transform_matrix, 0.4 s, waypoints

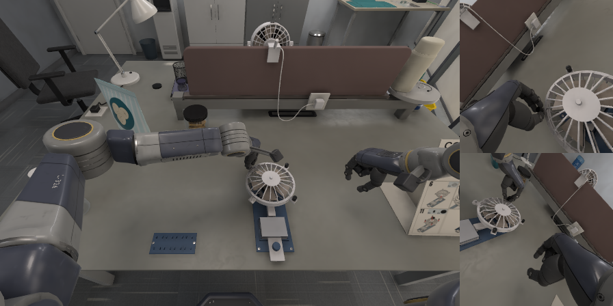R 411 -340 172, 0 0 -100, 91 42 0, 13, tips 16 27 125, 15 67 126, 7 43 74, -10 40 66, -22 39 60. L 535 -69 99, 0 0 -100, -91 41 0, 5, tips 15 -35 124, 24 -56 125, 6 -54 125, -10 -43 56, -22 -42 51. Base. Head 0 48. Camera 112 -2 623, 67 0 -74, 0 -100 0
right matrix: -0.424 0.906 -0.002 0.411 0.906 0.424 0.002 -0.340 0.003 -0.001 -1.000 0.172; gripper: 0.013; thumb: 0.016 0.027 0.125; index: 0.015 0.067 0.126; middle: 0.007 0.043 0.074; ring: -0.010 0.040 0.066; little: -0.022 0.039 0.060
left matrix: -0.408 -0.913 0.001 0.535 -0.913 0.408 0.000 -0.069 0.000 -0.001 -1.000 0.099; gripper: 0.005; thumb: 0.015 -0.035 0.124; index: 0.024 -0.056 0.125; middle: 0.006 -0.054 0.125; ring: -0.010 -0.043 0.056; little: -0.022 -0.042 0.051
base: 0.000 0.000 0.000
head: -0.001 0.836

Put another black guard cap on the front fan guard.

right matrix: -0.424 0.906 -0.002 0.412 0.906 0.424 0.003 -0.340 0.003 -0.001 -1.000 0.172; little: -0.021 0.039 0.060
left matrix: -0.408 -0.913 0.001 0.535 -0.913 0.408 0.000 -0.069 0.000 -0.001 -1.000 0.109; gripper: 0.021; thumb: 0.015 -0.026 0.124; index: 0.023 -0.067 0.126; middle: 0.006 -0.067 0.125; ring: -0.010 -0.042 0.058; little: -0.022 -0.041 0.055
head: -0.003 0.836
